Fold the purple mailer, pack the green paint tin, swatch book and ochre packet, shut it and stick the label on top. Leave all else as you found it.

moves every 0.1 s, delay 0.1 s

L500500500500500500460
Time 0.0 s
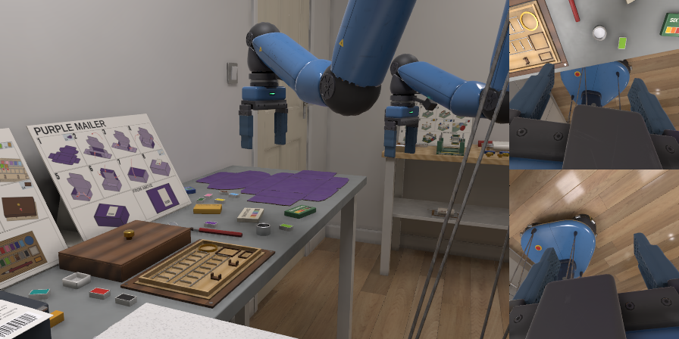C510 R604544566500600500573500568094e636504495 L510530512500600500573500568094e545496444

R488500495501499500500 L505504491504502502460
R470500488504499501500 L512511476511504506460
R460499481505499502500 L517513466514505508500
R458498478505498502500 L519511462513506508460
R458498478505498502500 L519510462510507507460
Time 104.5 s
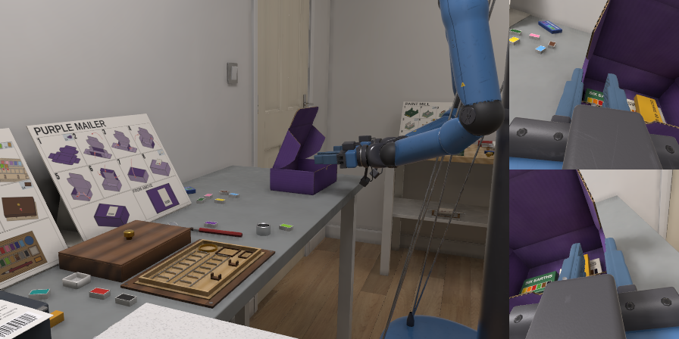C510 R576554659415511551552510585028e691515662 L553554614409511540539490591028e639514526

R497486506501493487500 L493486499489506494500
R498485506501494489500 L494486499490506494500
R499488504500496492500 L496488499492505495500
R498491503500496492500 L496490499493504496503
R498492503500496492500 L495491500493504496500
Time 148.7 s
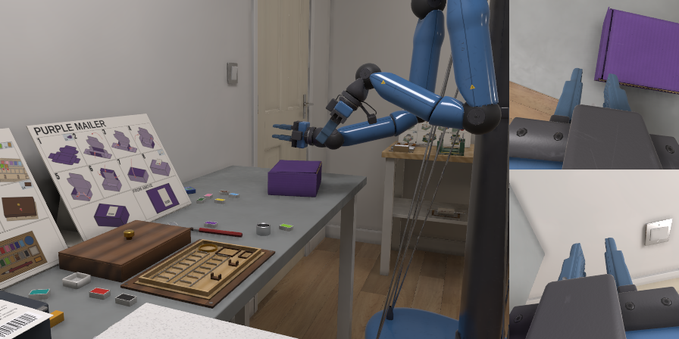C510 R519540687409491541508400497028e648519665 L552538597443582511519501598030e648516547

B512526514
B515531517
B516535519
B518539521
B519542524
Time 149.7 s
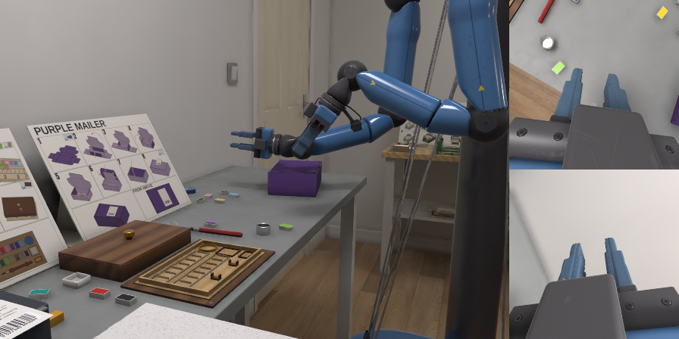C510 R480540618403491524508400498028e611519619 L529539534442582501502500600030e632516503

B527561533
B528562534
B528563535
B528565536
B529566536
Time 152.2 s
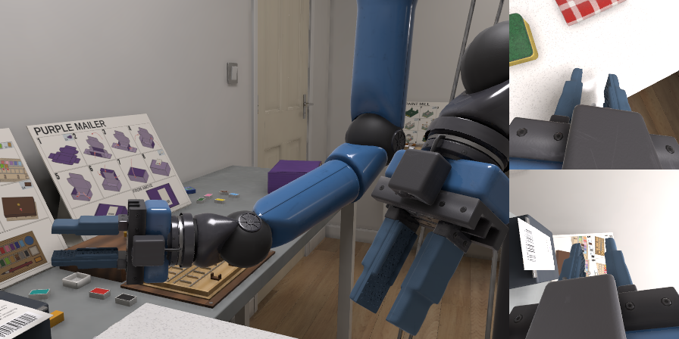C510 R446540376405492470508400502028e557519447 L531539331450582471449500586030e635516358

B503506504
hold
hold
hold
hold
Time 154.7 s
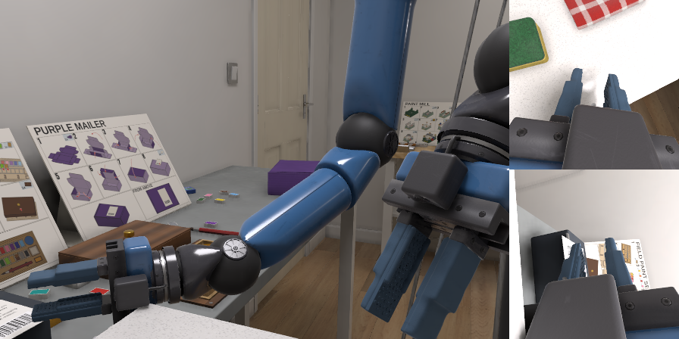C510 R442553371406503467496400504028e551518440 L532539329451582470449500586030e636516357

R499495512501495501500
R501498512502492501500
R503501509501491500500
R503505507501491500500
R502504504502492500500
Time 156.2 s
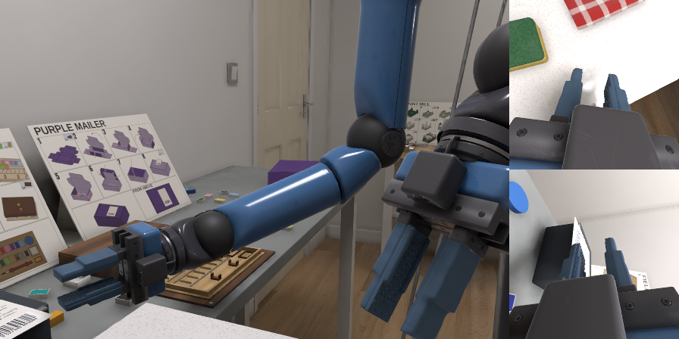C510 R446557382429507430496400494028e556518446 L532539329451582470449500586030e636516357

hold
R500499500
hold
R500502501
R498509501
R495516501
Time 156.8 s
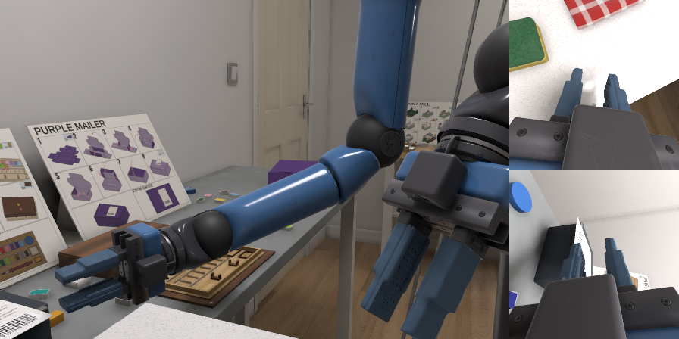C510 R446559382429507430496400494028e555518445 L532539329451582470449500586030e636516357

R493517500500500499500
R491514496
R488507491
R488501488500500500472
R493500492
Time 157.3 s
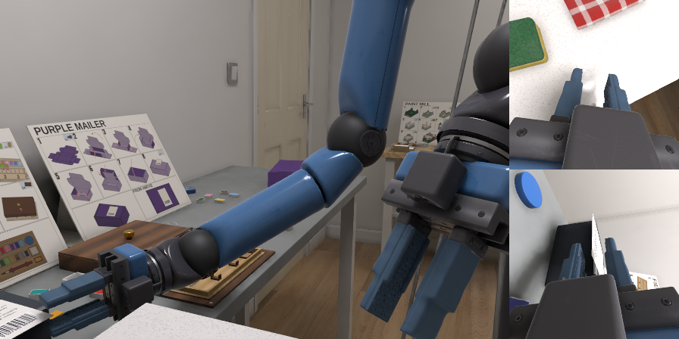C510 R440564379429507430496400494028e546517442 L532539329451582470449500586030e636516357

hold
hold
hold
hold
hold
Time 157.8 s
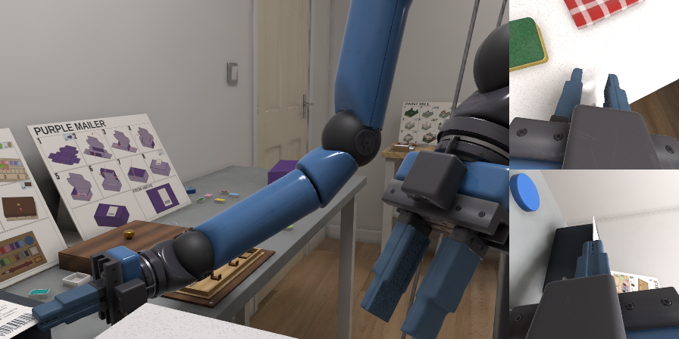C510 R440565378429508430495400494000e545517442 L532539329451582470449500586030e636516357

hold
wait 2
R500497500
R502487499
R505477498
R510471497
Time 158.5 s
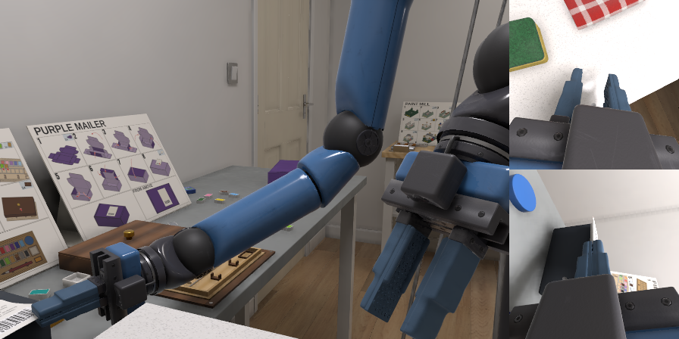C510 R440561378429508430495400494000e549518443 L532539329451582470449500586030e636516357

R515468494499498500500
R526467487497491502500
R536468480495483504500
R542471478496479504500
R546474477497477503500
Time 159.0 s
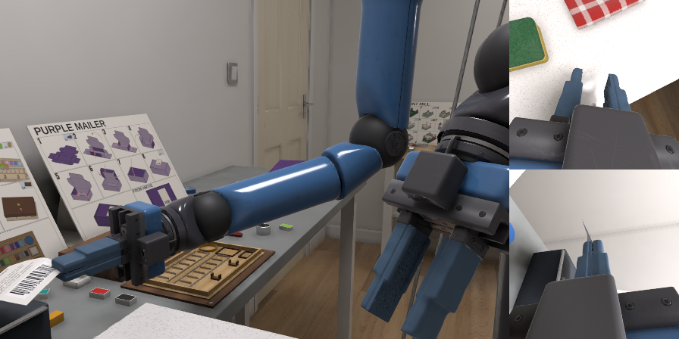C510 R454543371442502419499400498000e560518447 L532539329451582470449500586030e636516357

R549478477499475501500
R551483477501474500500
R552488476504473498500
R553493477506472497500
R553499480509471496500
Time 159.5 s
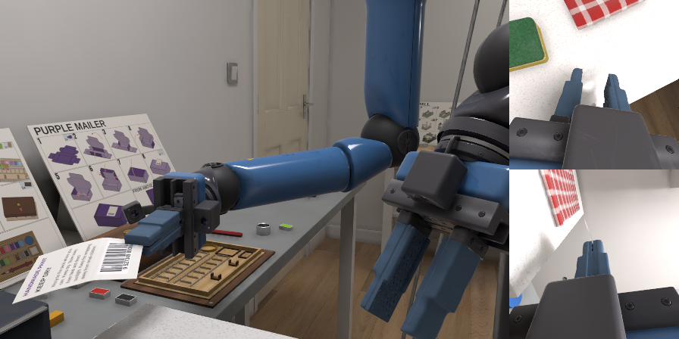C510 R482534358485505401500400495000e563518448 L532539329451582470449500586030e636516357

R547503484510474495500
R527502491506485497500
R509501497502494499500
R501500500
hold
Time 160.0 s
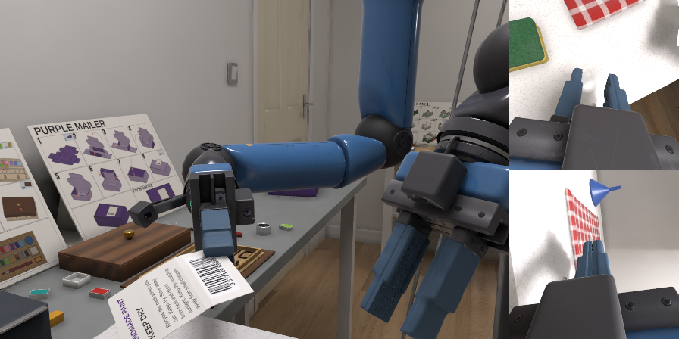C510 R498535353515517403498401483000e560518447 L532539329451582470449500586030e636516357

hold
B499499499
B498496498
B497493496
B495491495
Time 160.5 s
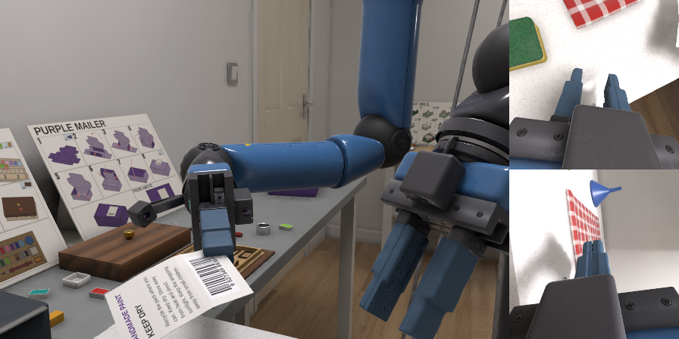C510 R497535354515517403498401483000e559518449 L531539330450582471449500586030e635516359

B494488493
B492486492
B491484491
B490481490
B489478488
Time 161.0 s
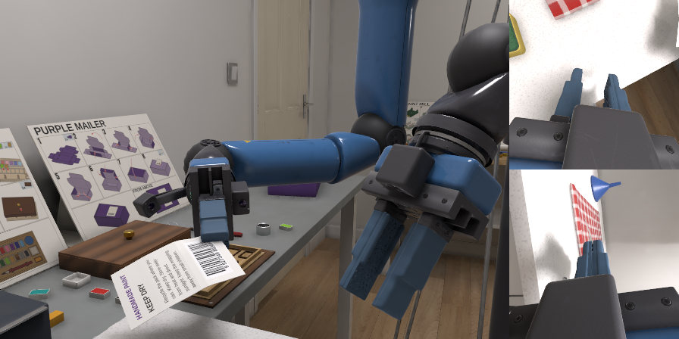C510 R495534367512516402498401483000e560518460 L529539341450582472452500588030e633516367

B487477486
B485475485
L500499501 B484472485
B484470484
B483468482
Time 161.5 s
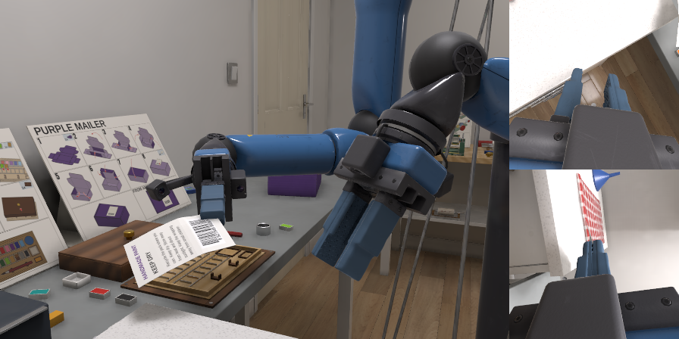C510 R493534389507516402497401483000e563518479 L524539362448582475457500590030e630516382

B481467480
B480465480
B479463479
B478462478
B478461478
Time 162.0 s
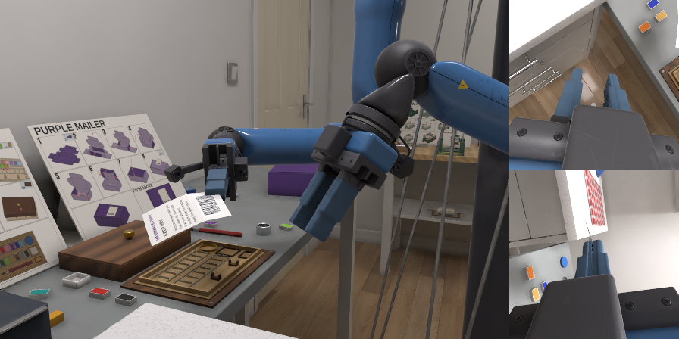C510 R491535420499516401495401484000e569518505 L521539391446582479464500593030e628516403

B477459477
B476458476
B476457475
B476456475
B474455475
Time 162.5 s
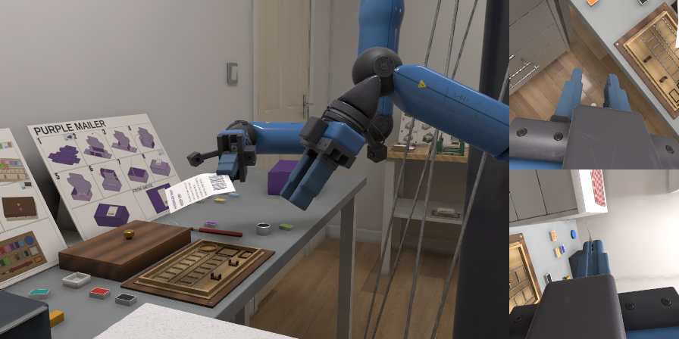C510 R492535458490516402494401484000e577518535 L519539425445582484473500596030e627516428

B474454474
B474454473
B474454474
B473454474
B474453473
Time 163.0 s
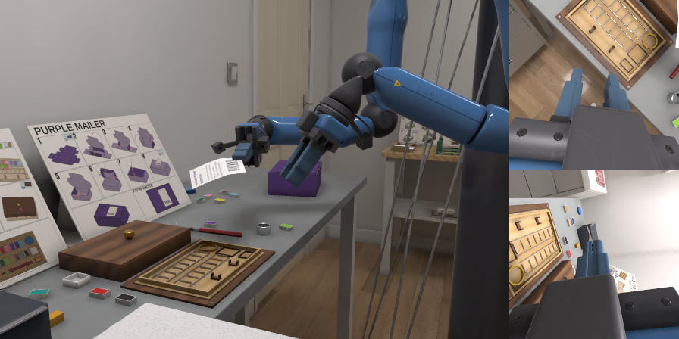C510 R498535498480516403492401485000e591518567 L521539464443582490482500598030e629516455

B474454473
B474454474
B474454474
B474454474
B474455474
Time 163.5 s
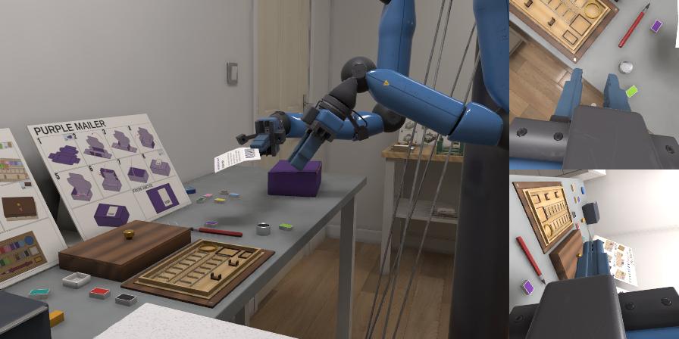C510 R507535539470516406491401486000e607518597 L527539502443582496493500600030e633516482

B475456475
B476457476
B476458476
B477460477
B478461477
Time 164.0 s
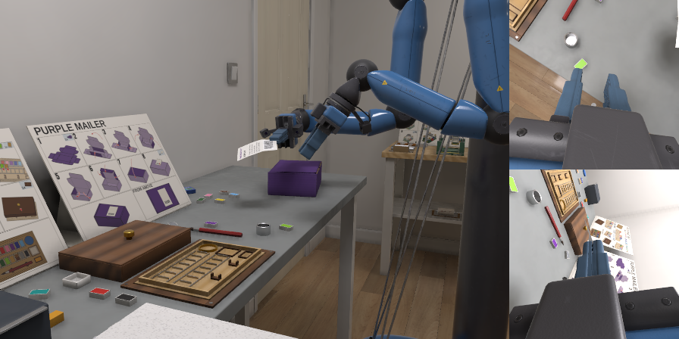C510 R520535575461516409489401487000e625518623 L536539537442582501502500600030e640516507

B479462478
B479463479
B480464480
B481466481
B482468482
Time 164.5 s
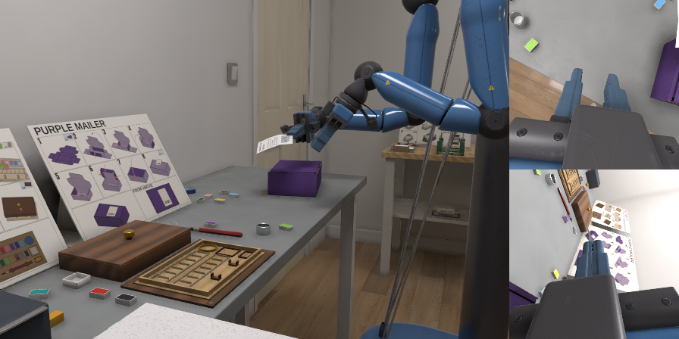C510 R534534605454516413488401488000e642518644 L547538566443582506511500599030e648516527

B483471483
B485472484
B486474486
B487477487
B488479488
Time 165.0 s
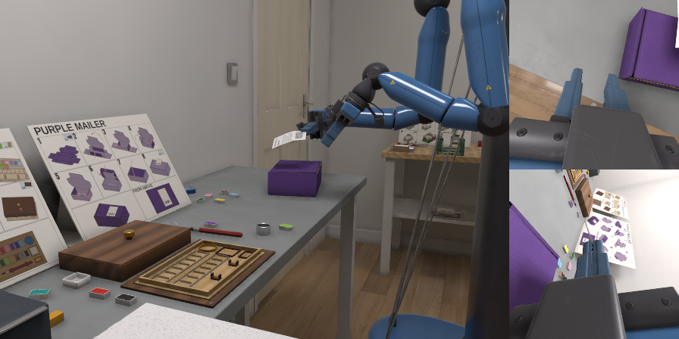C510 R546534627448516416488401489000e655518659 L556538587443582509517500599030e654516541

B490481489
B491483491
B492486492
B494488493
B495491494
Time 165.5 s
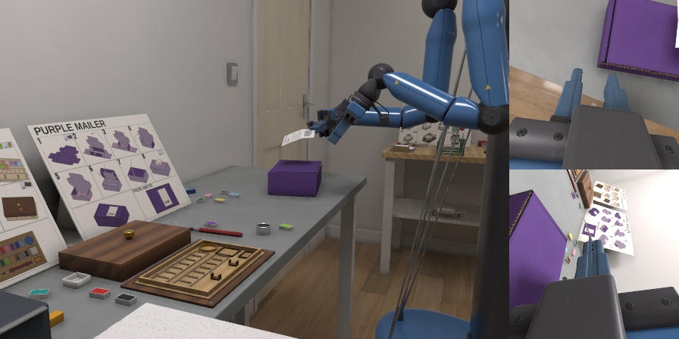C510 R554534640445516418487401489000e664518667 L563538599443582512521500598030e658516549

B496494496
B498496498
hold
hold
hold
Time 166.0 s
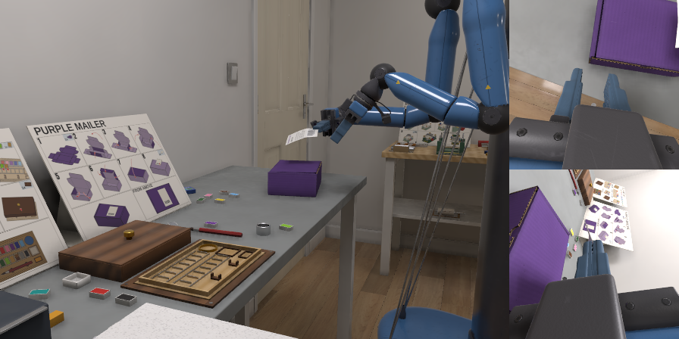C510 R556534643444516419487401489000e665518669 L565538602444582512522500598030e659516551

R497516502 L488505514499500496500
R496533504499499500500 L476511528498500492500
R494539506 L471513534498499490500
R493538506499499499500 L471513534498499490500
R495533504 L472512533498500490500
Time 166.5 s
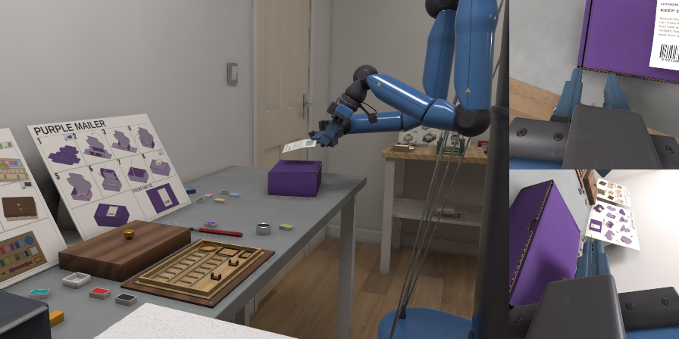C510 R554548645445515418487401490000e659518671 L554543614454588510521500598030e640518565

R498527502 L473511532498500490500
R500522500 L474511532498500491500
R501517499 L474511532498500491500
R501510500 L473511533499499490500
L472511533499499490500
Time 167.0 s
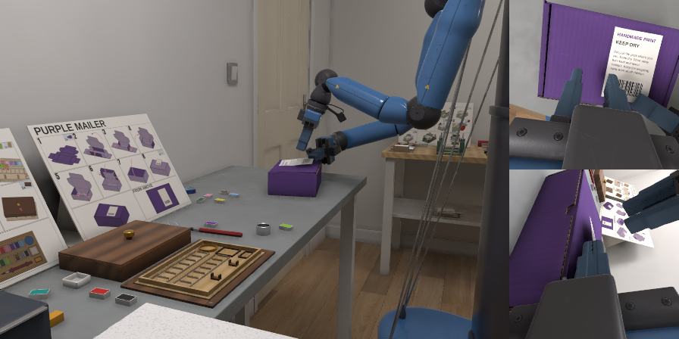C510 R553561645446515417487401490000e654518672 L539550632471596505520501598030e615512584

L472511532498500491500
R500500500 L475512530498500492500
L485517518500500495500
L496522506
L501521499
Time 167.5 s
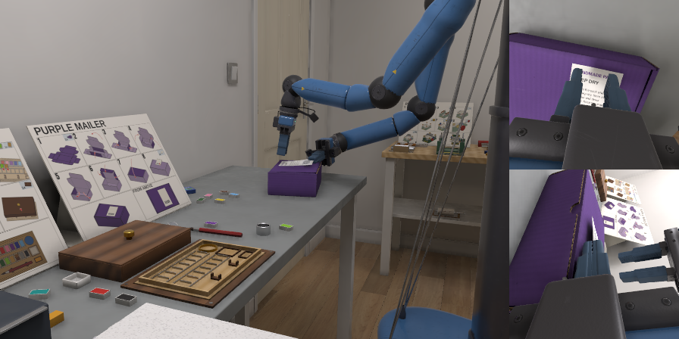C510 R553561646446516417487401490000e654518672 L527559646485599503519500598030e599502596

L501514499
L500510499
R500499500500499500513 L500507500500500500500
R500497500 L500505500
R501494500
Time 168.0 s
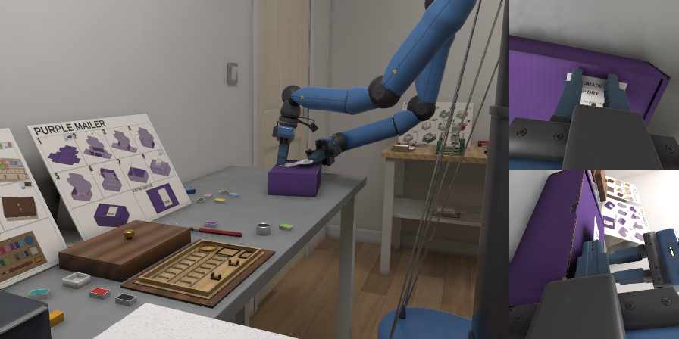C510 R553561646446516417487401490000e654518673 L527564646485599503519500598030e599501596

R504495499
R509496498
R516497497
R523499494500500500487
R527502486
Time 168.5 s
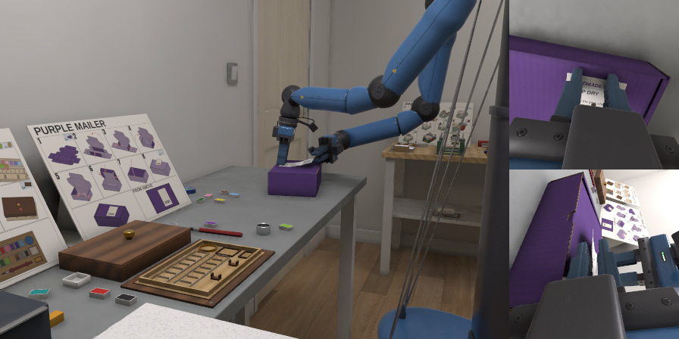C510 R559559644446516417487401490013e662518670 L527564646485599503520500598030e599501596

R527506478
R516518481
R502528490
R492521497
R490509501 L502505499
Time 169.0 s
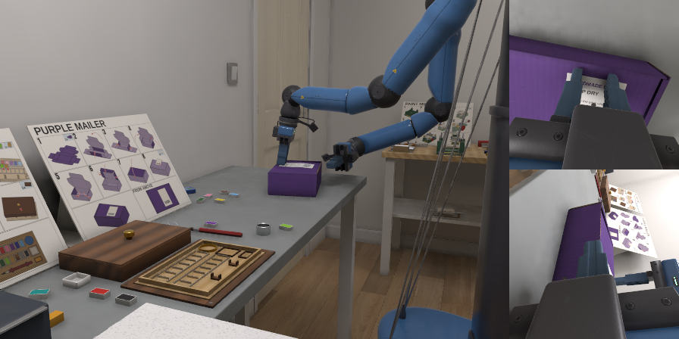C510 R567567636446515417487401490000e665518669 L527564646485599503520500598030e599501596

R494502502 L511505497
R498500501 L522505495
L528505494
L529505493
R499500500 L528505493
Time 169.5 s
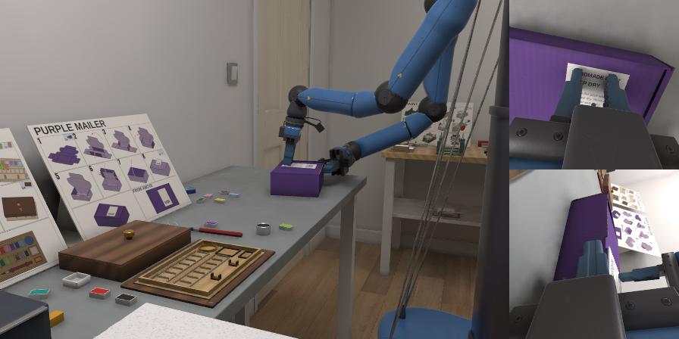C510 R565569637447516417487401490000e663518669 L535565644484599503520500598030e608507591

L528505493
L528505493
L527504494
L518504495
hold
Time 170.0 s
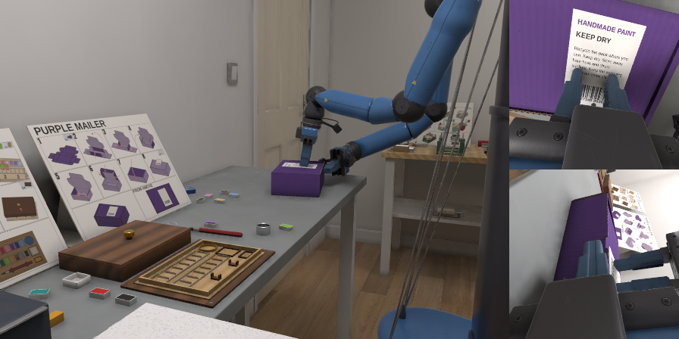C510 R565569637447516417487401490000e663518669 L548565642484599503520500598030e617512586

hold
hold
R507488502 L501488498
R514475505 L500474494500500499540
R511467512500501500500 L495472481500500500540
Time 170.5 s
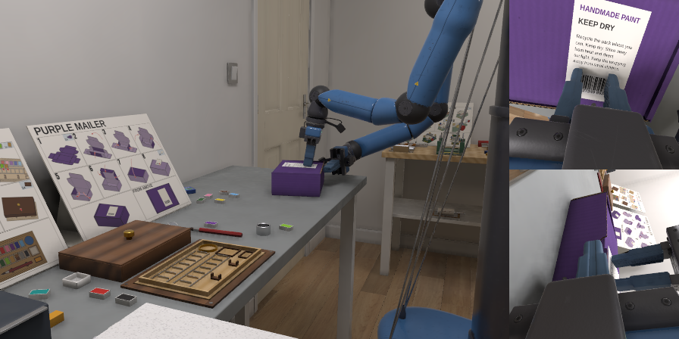C510 R566567637446516417487401490000e665519669 L549563641485599503520500598030e617512586

R501463520500502501540 L492479467500500500540
R493468528500504501540 L490485461500500500540
R488475535500506502540 L489488460499500500540
R484482540500507502540 L488488460499500500540
R483485543501508502540 L488488461
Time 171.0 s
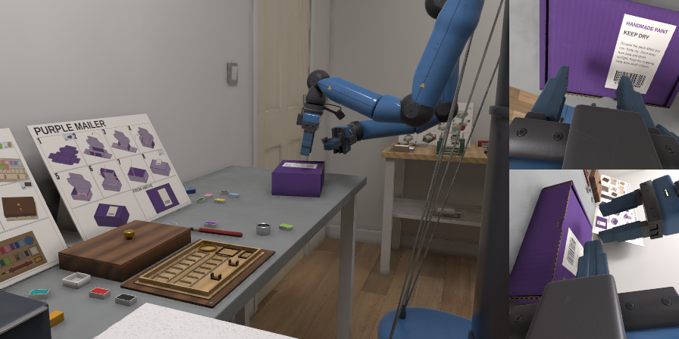C510 R565548653440515422488401490006e669518667 L544551622485599503520500598076e618514578

R484487543501509503540 L489488461
R486488540501509503540 L490488463
R491492524500505501540 L494493477
R497497507500502500538 L498498492
hold
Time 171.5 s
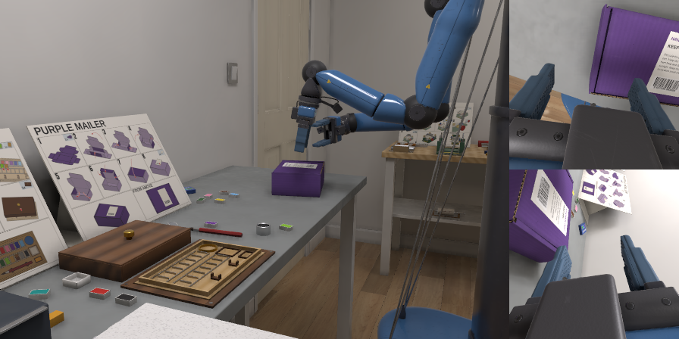C510 R558542671430514430490401490071e665518669 L540546605485599503520500598094e618515574

hold
R500500500 L501500501
hold
hold
hold
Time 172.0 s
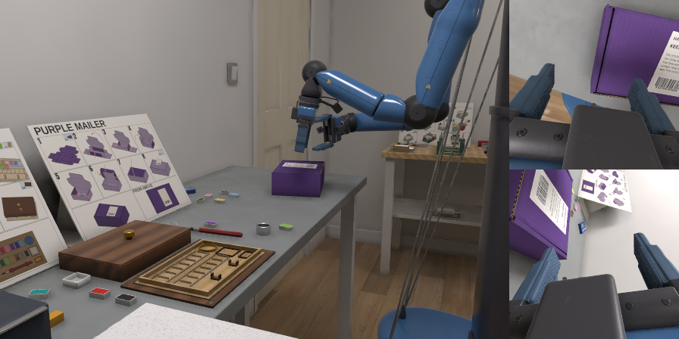C510 R558543671429514431490401490094e665518669 L540546605485599503520500598094e618515574

hold
hold
hold
hold
hold
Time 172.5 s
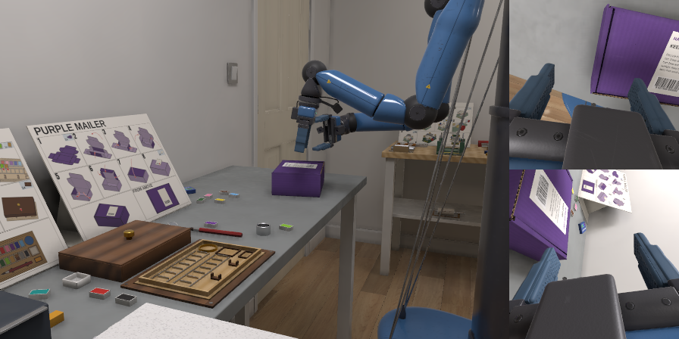C510 R558543671429514431490401490094e665518669 L540546605485599503520500598094e618515574

hold
